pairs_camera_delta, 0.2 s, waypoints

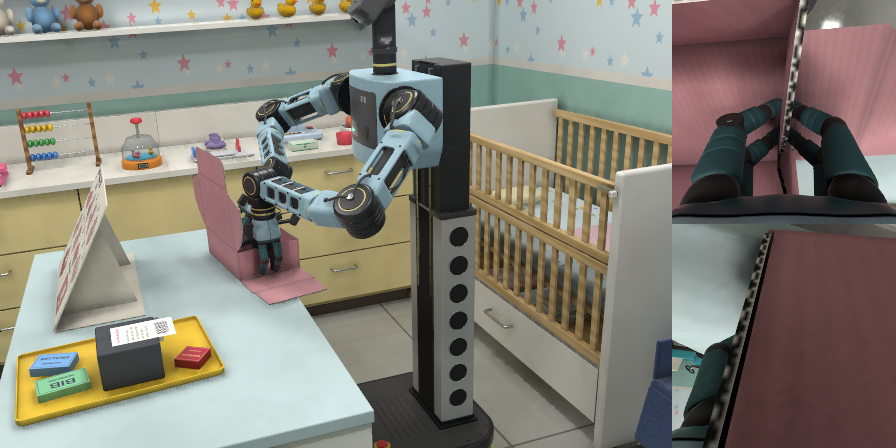R -281 43 1884, -53 85 3, 50 34 -80, 17, tips 18 -20 131, 19 13 128, -19 10 131, -19 -20 131. L -169 109 1704, 5 95 32, 40 27 -87, 0, tips 18 5 130, 19 -7 130, -19 -6 130, -19 6 130. Base. Camera 1481, -5 -94 -32

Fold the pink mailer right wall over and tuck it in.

R: position x=-3 y=+9 z=+5 rotation rx=-0.1 ry=-0.5 rz=+1.3 grip=+8 thumb thumb_x=+0 thumb_y=+0 thumb_z=+0 index index_x=+0 index_y=+7 index_z=+4 middle middle_x=+0 middle_y=-3 middle_z=+0 ring ring_x=+0 ring_y=+2 ring_z=+0 | L: position x=+3 y=+12 z=+6 rotation rx=+0.0 ry=+0.8 rz=+0.0 thumb thumb_x=+0 thumb_y=-28 thumb_z=-19 index index_x=+0 index_y=+40 index_z=-32 middle middle_x=+0 middle_y=+37 middle_z=-31 ring ring_x=+0 ring_y=-39 ring_z=-34 | base forward=+0 left=+0 turn_left=+0.0
